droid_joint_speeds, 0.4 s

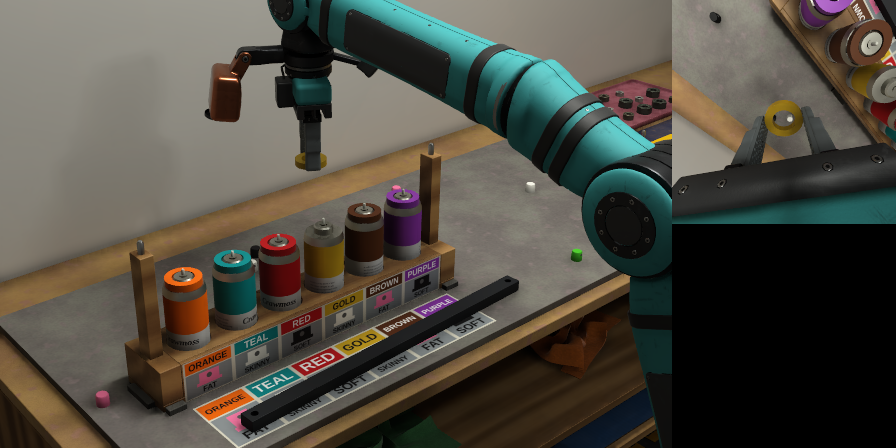R joints 14 16 66 0 98 -57, 788 -187 192, 0 0 -100, -67 74 0, 44. Base. Camera 29 897 738, 49 -75 -44, -84 -55 -1

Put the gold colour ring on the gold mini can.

[-0.21, -0.33, 0.42, 0.00, -0.09, 0.21, 0.69, 0.000, 0.000, 0.000]
